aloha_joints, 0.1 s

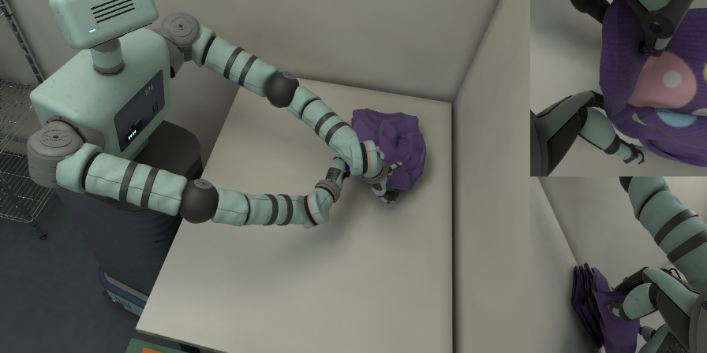R joints 90 7 -104 36 34 48 17, 599 202 78, 35 72 -60, -19 68 71, 5, tips 14 33 103, 18 49 104, 3 52 104. L joints 80 22 -50 41 57 -93 -48, 721 228 70, 50 80 -34, -11 45 88, 74, tips 12 4 105, 18 -83 105, 3 -82 106. Torso joints 224. Base. Camera 732 -584 1018, -27 55 -79, 90 44 0
[1.400, 0.381, -0.874, 0.712, 1.001, -1.619, -0.840, 0.92, 0.012, 0.004, 0.105, 0.018, -0.083, 0.105, 0.003, -0.082, 0.106, 1.576, 0.119, -1.819, 0.634, 0.600, 0.837, 0.297, 0.06, 0.014, 0.033, 0.103, 0.018, 0.049, 0.104, 0.003, 0.052, 0.104, 0.224, 0.000, 0.000, 0.000]

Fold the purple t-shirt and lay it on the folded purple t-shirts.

[1.405, 0.363, -0.885, 0.668, 0.988, -1.596, -0.861, 0.87, 0.012, 0.003, 0.105, 0.018, -0.082, 0.105, 0.003, -0.081, 0.106, 1.576, 0.120, -1.820, 0.635, 0.600, 0.837, 0.297, 0.00, 0.014, 0.043, 0.099, 0.017, 0.042, 0.102, 0.003, 0.050, 0.103, 0.224, 0.000, 0.000, 0.000]
